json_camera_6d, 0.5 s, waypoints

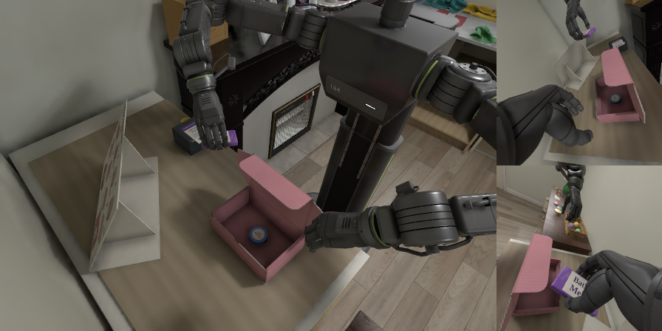R -64 -68 716, 13 65 75, 21 72 -66, 41, tips 12 12 104, 17 66 105, 3 66 105, -11 66 102, -23 67 92. L 157 142 580, 2 58 82, 95 25 -19, 35, tips 12 -15 104, 17 -63 106, 3 -64 106, -11 -64 102, -23 -65 92. Base. Camera 824, 2 -68 -73
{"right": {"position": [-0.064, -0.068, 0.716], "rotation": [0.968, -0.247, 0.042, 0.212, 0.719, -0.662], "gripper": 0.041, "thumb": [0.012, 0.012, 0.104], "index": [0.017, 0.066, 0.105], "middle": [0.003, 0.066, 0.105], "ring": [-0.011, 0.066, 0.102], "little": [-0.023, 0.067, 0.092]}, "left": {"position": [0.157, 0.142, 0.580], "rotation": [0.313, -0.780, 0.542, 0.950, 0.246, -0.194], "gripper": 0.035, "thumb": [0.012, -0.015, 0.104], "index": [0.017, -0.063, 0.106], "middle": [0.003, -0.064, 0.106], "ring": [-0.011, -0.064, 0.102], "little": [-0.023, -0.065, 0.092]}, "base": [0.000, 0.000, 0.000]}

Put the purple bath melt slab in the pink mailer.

{"right": {"position": [-0.039, 0.084, 0.815], "rotation": [0.791, -0.540, 0.287, 0.600, 0.593, -0.538], "gripper": 0.026, "thumb": [0.012, 0.031, 0.101], "index": [0.018, 0.057, 0.104], "middle": [0.003, 0.060, 0.104], "ring": [-0.011, 0.064, 0.102], "little": [-0.023, 0.067, 0.092]}, "left": {"position": [0.156, 0.141, 0.581], "rotation": [0.312, -0.779, 0.543, 0.950, 0.245, -0.195], "gripper": 0.036, "thumb": [0.012, -0.015, 0.104], "index": [0.017, -0.063, 0.105], "middle": [0.003, -0.064, 0.106], "ring": [-0.011, -0.064, 0.102], "little": [-0.023, -0.065, 0.092]}, "base": [0.000, 0.000, 0.000]}
